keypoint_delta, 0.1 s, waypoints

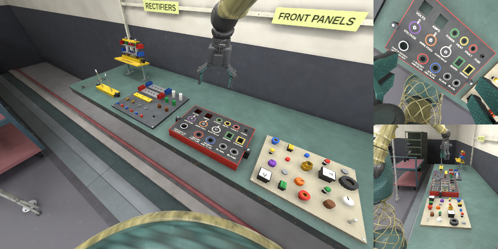R 120 297 569, 0 100 0, 97 0 -24, 112. Base. Head 14 44. Camera 1419, 0 69 73, 100 0 0

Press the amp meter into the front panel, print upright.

R501500499 B500500432
